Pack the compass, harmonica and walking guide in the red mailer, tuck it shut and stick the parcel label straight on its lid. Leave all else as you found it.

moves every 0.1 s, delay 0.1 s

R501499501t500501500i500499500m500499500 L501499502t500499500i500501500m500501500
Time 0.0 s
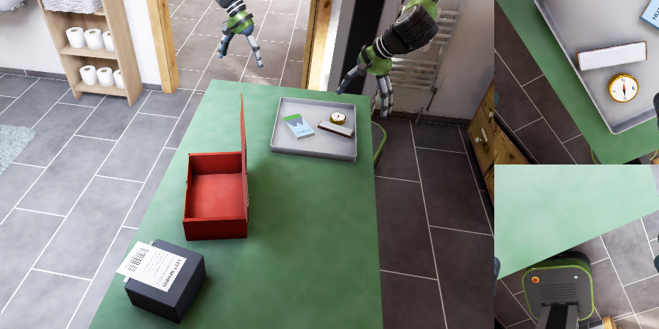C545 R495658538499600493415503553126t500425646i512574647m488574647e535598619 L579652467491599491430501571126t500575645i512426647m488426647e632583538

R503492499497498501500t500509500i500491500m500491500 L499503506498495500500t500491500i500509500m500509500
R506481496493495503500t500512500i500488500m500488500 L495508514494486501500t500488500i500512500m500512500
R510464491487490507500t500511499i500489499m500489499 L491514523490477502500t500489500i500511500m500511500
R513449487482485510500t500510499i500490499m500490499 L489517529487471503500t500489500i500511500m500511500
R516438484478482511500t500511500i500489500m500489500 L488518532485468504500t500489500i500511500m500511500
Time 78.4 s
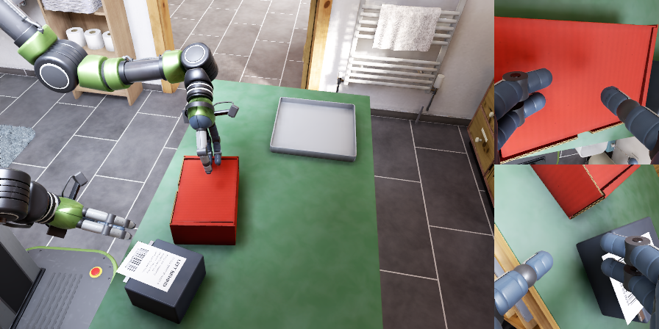C545 R433664367580559511556433452039t500471645i512528647m488528647e314635355 L479655411514588455489456411042t500529646i512472647m488467648e386620460

R499505465479485490500 L517493528
R501503477486490493500 L510495517
L504497508
R499500495
hold
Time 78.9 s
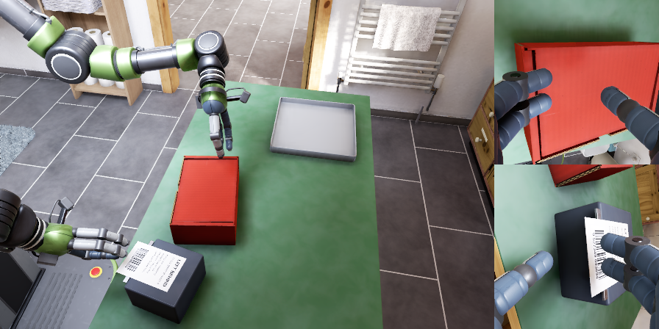C545 R433666356584552512554419478039t500471645i512528647m488528647e310634357 L485653420514588454489456411040t500529646i512472647m488472647e392616463

hold
hold
R503500499t500504500i500495500m500495500
R506501498
R511501495t500504500i500495500m500495500
R515501493t500504500i500495500m500495500
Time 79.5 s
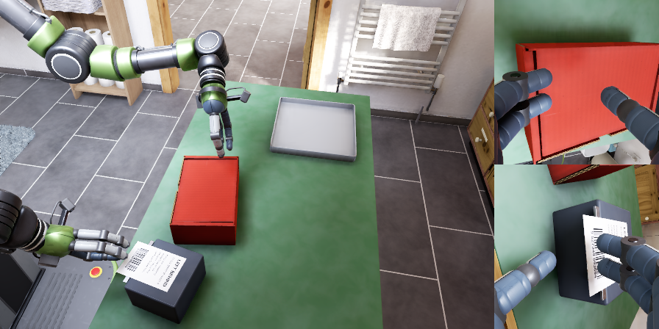C545 R434666355584552512554418478032t500475645i512524647m488524647e311635357 L485653420514588455489456411040t500529646i512472647m488472647e392616464

R516500493t500504500i500495500m500495500
R514500494t500504500i500495500m500495500
R509500496t500504500i500495500m500495500
R505499498t500504500i500495500m500495500
Rt500504500i500495500m500495500
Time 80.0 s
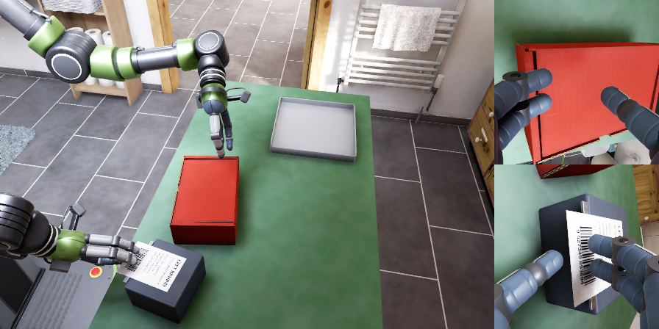C545 R440666353584552512554418478019t500480645i512517647m488517647e317635356 L485653420514588455489456411040t500529646i512472647m488472647e392616464

Rt500504500i500495500m500495500
Rt500504501i500495500m500495500
R499498500t500504501i500495500m500499500
Rt500505500i500495500
R499498500t500506500i500494500m500500499
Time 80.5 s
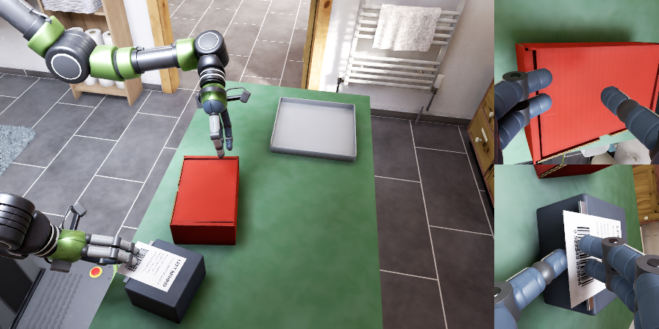C545 R440666353584552512554418478008t500486646i512510647m488513647e318635356 L485653420514588455489456411040t500529646i512472647m488472647e392616464

Rt500506500i500495500
Rt500506500
Rt500503498i500497498m500496499
Rt500507496i500493496m500493498
Rt500511493i500489494m500490496
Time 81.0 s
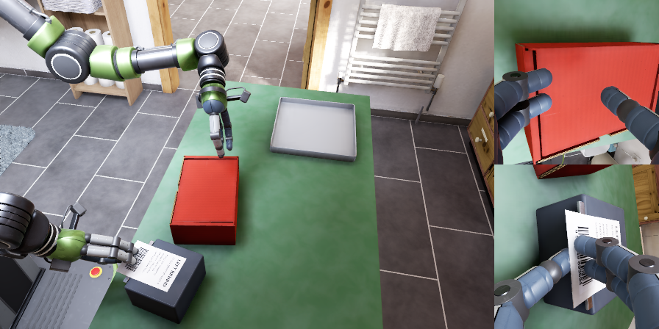C545 R440665353585552512553418478000t500492646i512507647m488512646e318635356 L485653420514588455489456411040t500529646i512472647m488472647e392616464

hold
R500496500t500510495i500489495
R501490499m500492497
R503481498
R504473498
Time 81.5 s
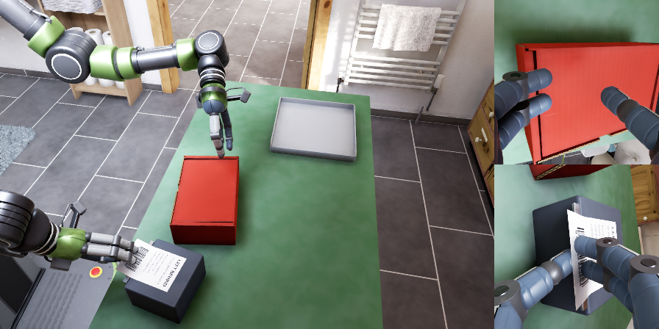C545 R440664353584552512553418478000t500494644i512506646m488509645e318635356 L485653420514588455489456411040t500529646i512472647m488472647e392616464

R503467498
R502463498i500488495m500496499
R502459502
R503456509501499500500t500508496m500494498
R509462522502497500500
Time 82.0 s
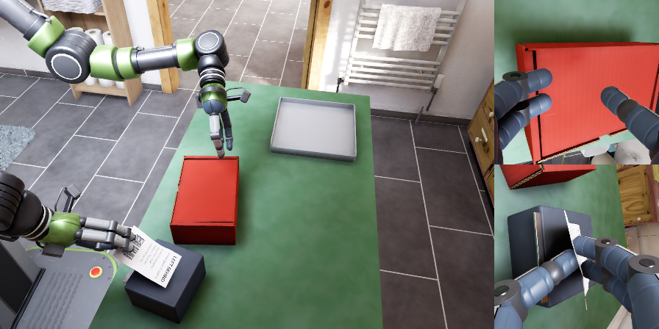C545 R442650352584552512554418478000t500494644i512505646m488510646e323636355 L485653420514588455489456411040t500529646i512472647m488472647e392616464

R519474537504495501500
R529486550505494501500
R535494556506493502500
R537497559506493501500
R537500559506492502500
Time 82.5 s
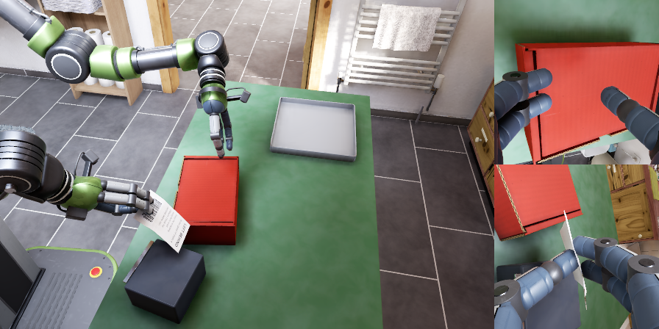C545 R451642369583553520556420478000t500494644i512505646m488509646e335635355 L485653420514588455489456411040t500529646i512472647m488472647e392616464

R536502559506492502500
R536504559506492502500
R534506556506493501500
R530507549506494501500
R521511537505496501500
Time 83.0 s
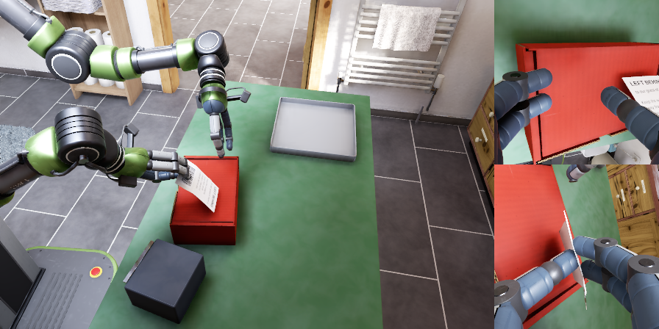C545 R466644392579553532560424477000t500494644i512505646m488509646e351632358 L485653420514588455489456411040t500529646i512472647m488472647e392616464

R510517522t500508497i500490495m500493497
R499522510
R491523503
R487523500
R486522500
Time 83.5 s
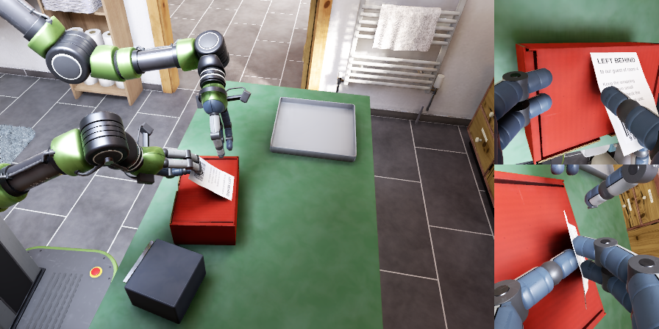C545 R469651400577552536562425476000t500494644i512505646m488509646e355631360 L485653420514588455489456411040t500529646i512472647m488472647e392616464

R489518500
R493511500
R496505500
hold
hold
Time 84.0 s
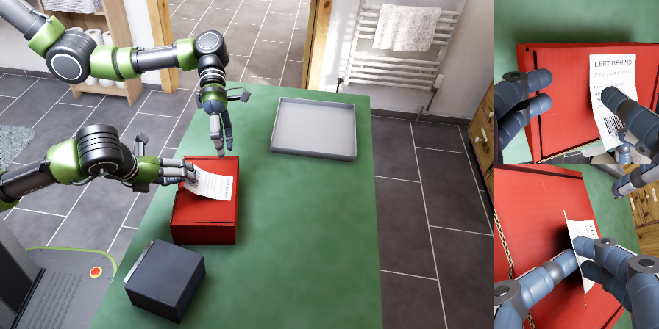C545 R466657400577552536562425476000t500494644i512505646m488509646e350632360 L485653420514588455489456411040t500529646i512472647m488472647e392616464

hold
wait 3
R499499499
hold
hold
R500500500498497499500t500507497m500492496 L499500488499500501500
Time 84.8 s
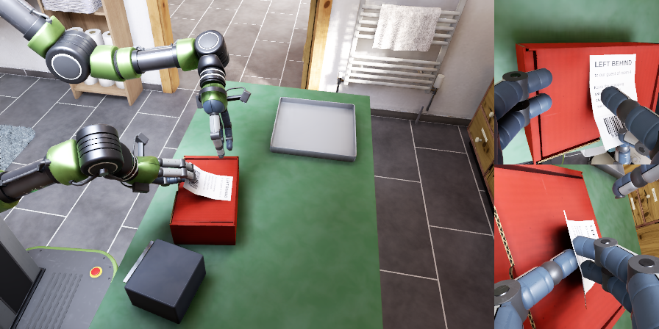C545 R466657400577552536562425476000t500494644i512505646m488509646e350632360 L485653420514588455489456411040t500529646i512472647m488472647e392616464

R501502500497495498500 L500501475499500502500
R501504500497495498500 L501502459499500503500
R499506499 L501503448499500504500
R498506499 L501504443499500504500
R497506499 L501506445499500504500
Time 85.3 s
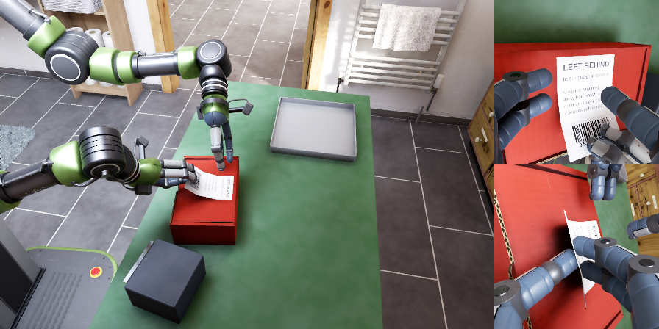C545 R466658400576552539562423481000t500494644i512505646m488509645e351632360 L485654408511588453491454412040t500529646i512472647m488472647e394614460

L500512459
L500518475
L499520490
L499517497
L499511500
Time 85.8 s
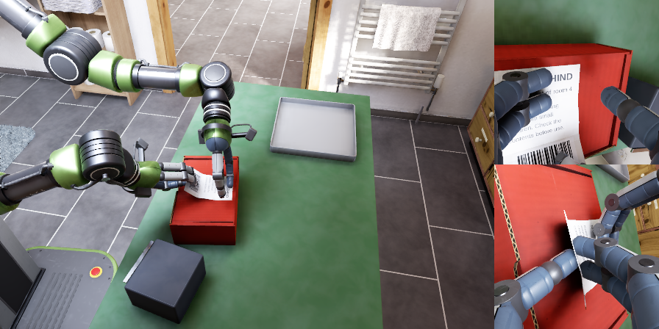C545 R466660400576552539561423481000t500494644i512505646m488509645e350632360 L486660395508588453493453412039t500529646i512472647m488473646e398610453

L498508500
R499500500 Lm500496502
Li500497501m500494502
Li500496501m500493502
Li500495501m500492503
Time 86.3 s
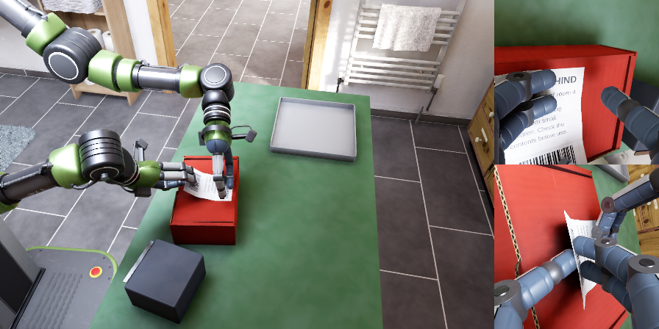C545 R466660400576552539561423481000t500494644i512505646m488509645e350632360 L486661395508588453492454412036t500529646i512475646m488477645e398610453

R500499500t500503499i500494498m500496499 Li500494501m500491503
R500498500t500501500i500499500m500499500 Lm500490503
R501497500t500498500i500501500m500502500 Li500494501m500489503
R502496500t500497500i500503500m500503500 Li500493502
R503496500t500496500i500504500m500504500 Lm500488504
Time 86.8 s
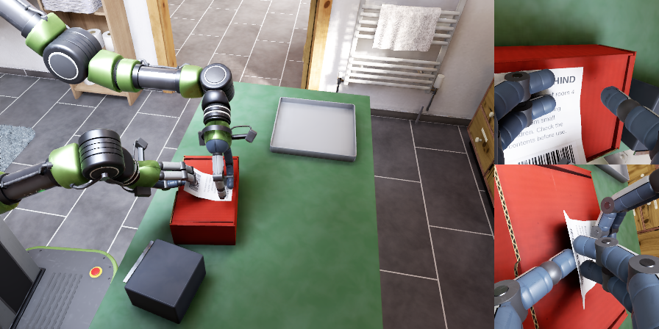C545 R466659400576552539561423481000t500493644i512506647m488510646e350632360 L486660395508588453492454412037t500529646i512474646m488475645e398610453

Rt500493500i500508500m500506500
R502497500t500491501i500508500m500503501 Li500493502m500488504
Rt500491501 Lm500487503
Rt500493501 Li500493501m500487503
Rt500495501m500501500 Lm500486503
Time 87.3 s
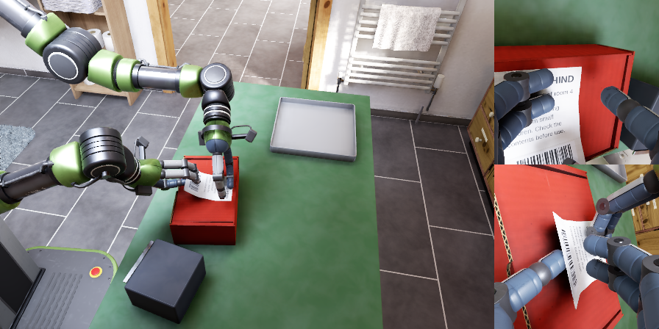C545 R467658400576552538561423481014t500483645i512515647m488515647e351632360 L486660395508588453492454412038t500529646i512473647m488474646e398610453

R499500501
R498500501t500498501 Li500493501m500485503
R496500501
R495500501t500500501
R494500501 Lm500484503
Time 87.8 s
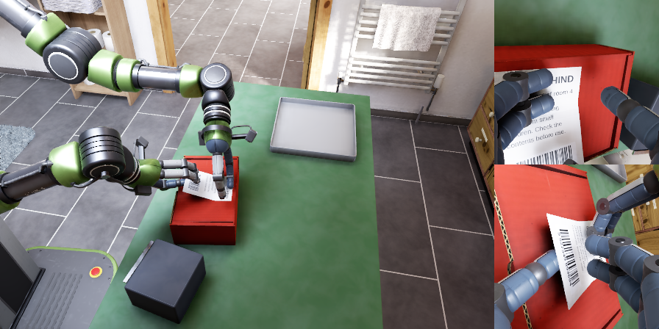C545 R466658400576552538561423481018t500480646i512515647m488516646e351632360 L486660395508588453492454412039t500529646i512472647m488474646e398610453

R494500501t500501500
R493499501t500501500 Li500493501m500483503
R493499501
R492499501t500501499 Lm500482503
R491499501t500501499
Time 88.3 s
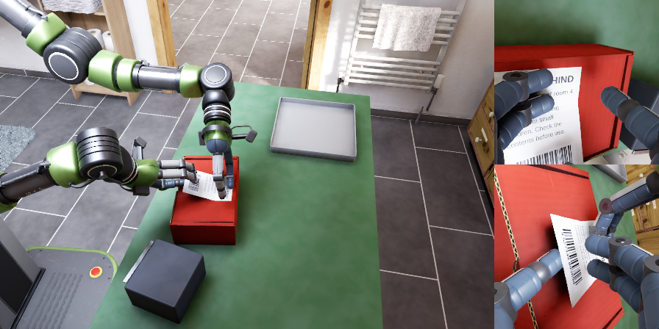C545 R465658400577552538561423481017t500482647i512515647m488516646e350632360 L486660395508588453493454412039t500529646i512472646m488474646e398610453

hold
Rt500501499 Lm500481504
R494499501
Rt500502499 Lm500480504
Lm500480503
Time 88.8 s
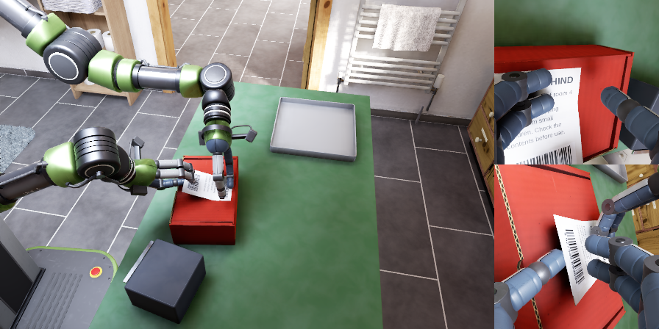C545 R464658400577551538561423481016t500483646i512515647m488516646e349633359 L486660395508588453493454412039t500529646i512471646m488474646e398610453

Rt500501498 Lm500479503
hold
R496499500t500500499 Li500494502m500478503
R497500500t500499501
R496500500 Li500495501
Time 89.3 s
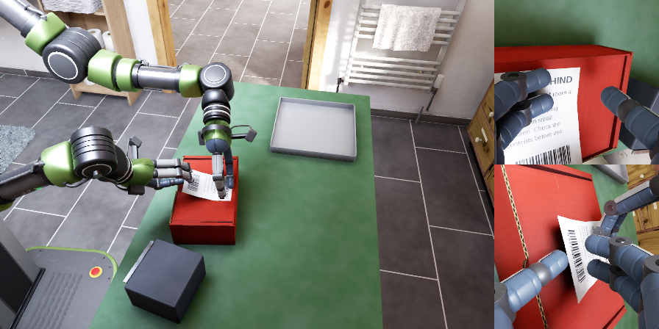C545 R463658400576552539561423481014t500484644i512515647m488516646e348633359 L486660394508588453492454412040t500529646i512470647m488473647e398610453

R496501500 Li500496501m500478502
R495500500
R495500500
R495500501 Li500497501
R495500501 Lm500477502
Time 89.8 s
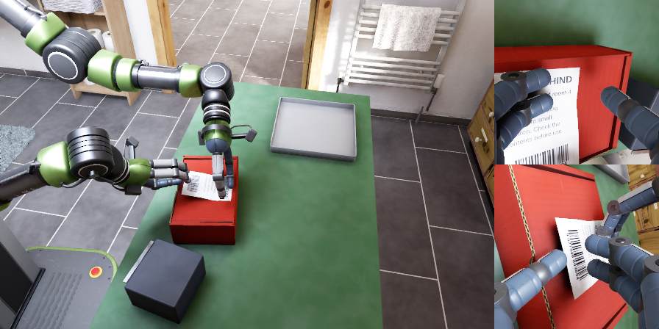C545 R461658400576552539561423481015t500483645i512515647m488516646e346633359 L486660394508588453493454412040t500529646i512470647m488473647e398610453

hold
R498500500
Li500498501
hold
Lm500476502
Li500499500m500476501
hold
Lm500475501
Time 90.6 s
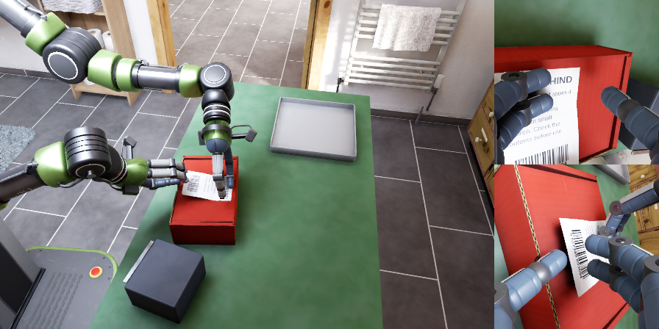C545 R460658400576552539561423481015t500483645i512515647m488516646e345633359 L486660394508588453493454412040t500529646i512471647m488473647e398610453

R501501500
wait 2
Li500499501
R500500501
Lm500475503
hold
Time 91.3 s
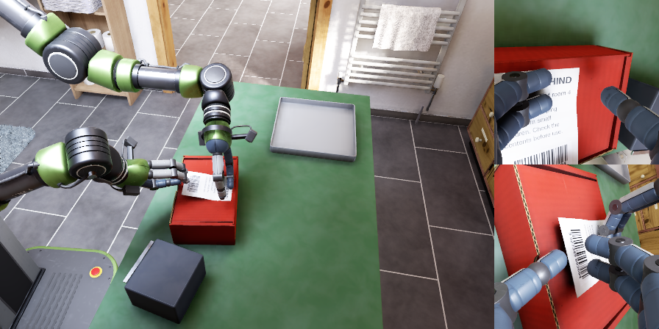C545 R460658400576552539561423481015t500483645i512515647m488516646e345633359 L486660394508588453493454412040t500529646i512472647m488472646e398610453

R495500501
R485500503 Li500499500m500474503
R474501505
R467503507499499501500
R469512506497497502500
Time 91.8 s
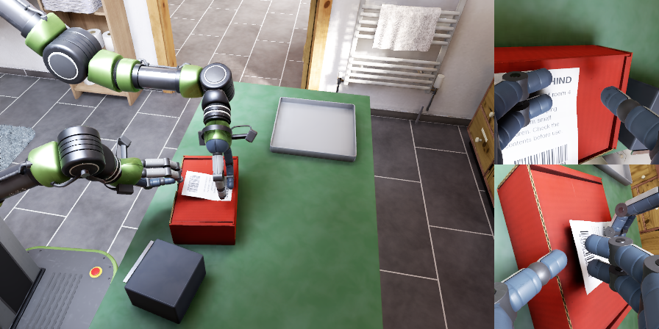C545 R455659401576552539561423482015t500483645i512515647m488516646e342634359 L486660394508588453493453412040t500529646i512472647m488473646e398610453

R478525505494494503500
R490536503492492503500 Li500501500
R498540501492492504500 L498508502i500501500
R504534501493493503500 L498507502
R508524500495495503500 L497506502m500473503
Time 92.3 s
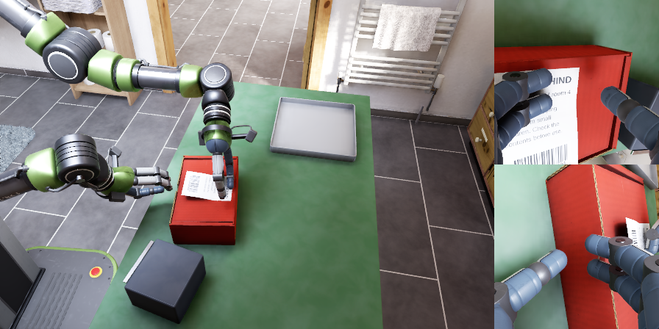C545 R449670403571558540565425493015t500483645i512515647m488516646e337635358 L486660394508588453493453412040t500529646i512472647m488472646e399609453

R509513500 L493506502
L485506503
L477507503m500474502
L470508503
Rm500501501 L467508502
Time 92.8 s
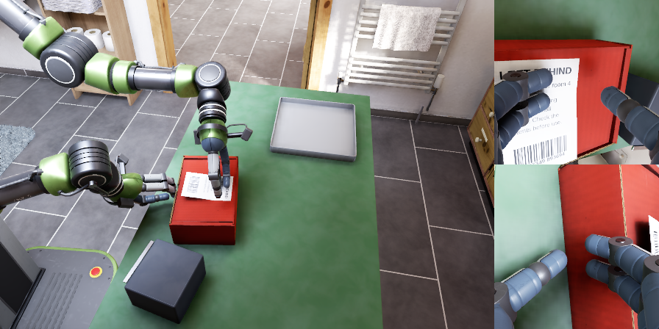C545 R451674403569561540567426498015t500483645i512515647m488515646e341634359 L483659395509588453492454412041t500529646i512472647m488470648e395612453

L466509501m500477501
R501500500500500500500 L466509501m500478501
Rm500502501 L467509501m500480501
R500500500 L468509501m500481501
R498500500 L470509501m500483501
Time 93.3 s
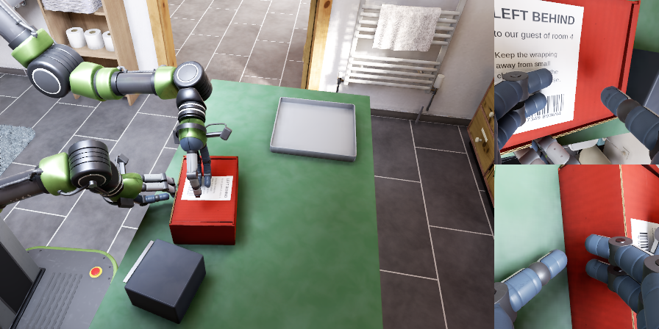C545 R451674403569560540567426498015t500483645i512515647m488515647e341634359 L471659395509588453492454412042t500529646i512472647m488467648e384621455

R497500500 L475509501m500484501
Lm500485501
Rm500501500 L489507500m500485501
Rm500500499 Lm500485502
Lm500486502
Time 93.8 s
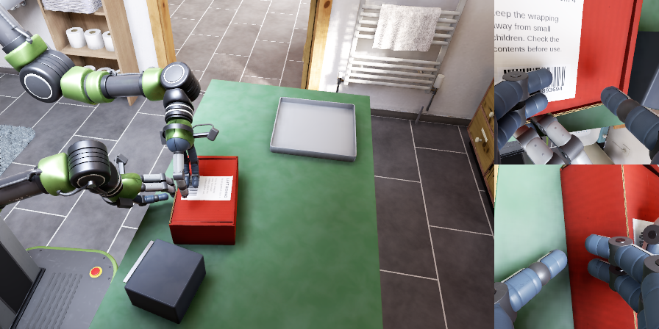C545 R450674403569561540567426498016t500483645i512515647m488516647e340634359 L465660395509588453492454412042t500529646i512472647m488468647e377625456

Rm500499500 Lm500487502
Lm500488502
Lm500489502
hold
Lm500490502
Lm500491502
hold
Lm500492502
Lm500493502
hold
R497498499t500496500i500504500m500504500 L496505500t500504500i500496500m500489501
R490494499t500488500i500513500m500513500 L497497500t500508500i500493500m500484501
R483487497t500481500i500519500m500519500 L499489503t500507500i500493500m500483501
R479476489 L507484514t500504500m500483501
